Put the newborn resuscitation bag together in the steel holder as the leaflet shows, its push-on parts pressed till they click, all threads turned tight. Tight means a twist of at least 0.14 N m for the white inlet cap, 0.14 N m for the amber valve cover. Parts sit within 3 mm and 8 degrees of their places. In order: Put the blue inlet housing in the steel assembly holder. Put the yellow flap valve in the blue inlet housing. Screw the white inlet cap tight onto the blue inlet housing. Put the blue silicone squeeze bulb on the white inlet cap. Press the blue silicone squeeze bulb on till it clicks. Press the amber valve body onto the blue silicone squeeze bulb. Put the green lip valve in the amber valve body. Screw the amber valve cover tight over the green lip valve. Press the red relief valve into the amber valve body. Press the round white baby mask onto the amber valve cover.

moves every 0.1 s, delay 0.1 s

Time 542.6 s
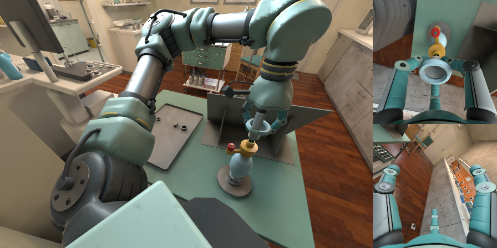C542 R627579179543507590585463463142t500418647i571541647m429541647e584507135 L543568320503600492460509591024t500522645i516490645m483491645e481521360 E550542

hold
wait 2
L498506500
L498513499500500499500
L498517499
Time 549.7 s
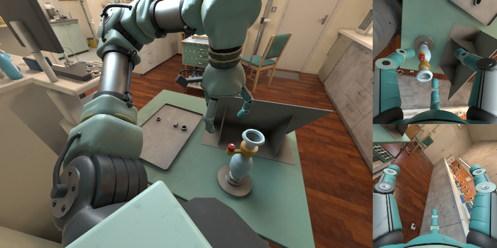C542 R627579179543507590585463463142t500418647i571541647m429541647e584507135 L520561329513598513457494590089t500553647i546473647m454474646e456518361 E550542

done
